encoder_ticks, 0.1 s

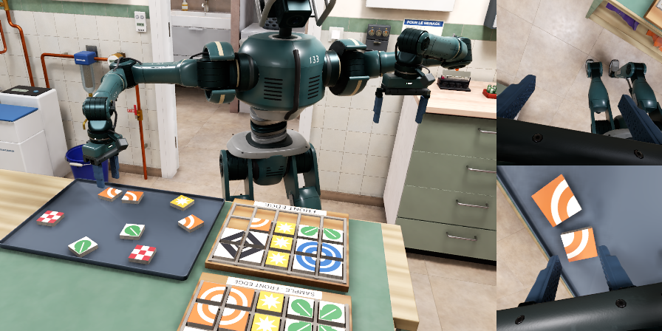R joints 100 129 -103 118 -98 88 -61, 164 -555 62, 0 -1 -100, 78 -63 0, 50. L joints 117 65 -90 128 -66 101 -126, 320 241 244, 0 1 -100, -22 -98 0, 110. Torso joints 404. Base. Camera 1247 -456 640, -85 25 -46, 26 96 3
3181,3516,871,3391,928,3047,1350,50,3374,2784,1019,3510,1296,3202,610,110,404,0,0,2048

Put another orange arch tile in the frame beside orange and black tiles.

3181,3515,863,3390,924,3039,1350,58,3375,2783,1019,3509,1296,3202,610,110,404,0,0,2048
